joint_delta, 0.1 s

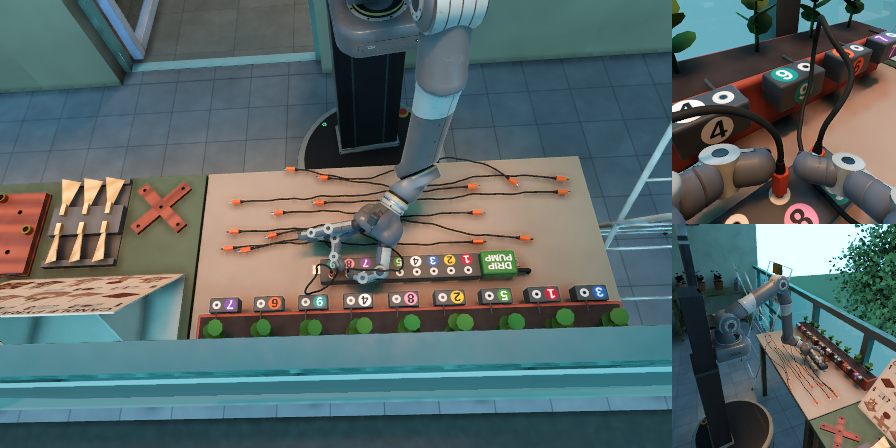R joints -7 59 -5 118 73 -75 110, 649 -171 65, 63 -69 -36, -73 -68 1, 12, tips 0 -18 158, 30 125 157, 0 17 160, -30 124 157. Torso joints 742. Base. Camera 961 -172 1009, -42 0 -91, 13 99 -7

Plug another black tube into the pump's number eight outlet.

R501500500498499502498492t500504500i500499500m500495500r500500500 B500500500
